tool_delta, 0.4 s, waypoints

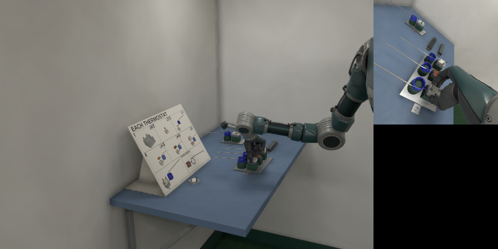R 257 585 1514, 2 100 4, 51 -5 86, 20, tips 12 28 124, 23 63 124, 6 64 124, -10 43 56, -22 41 51. Base. Camera 642, -1 27 96, 100 5 0

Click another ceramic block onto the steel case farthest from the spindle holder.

R498497523500499499486t506532487i499489496m499484494r500500500l501499501 B500499500
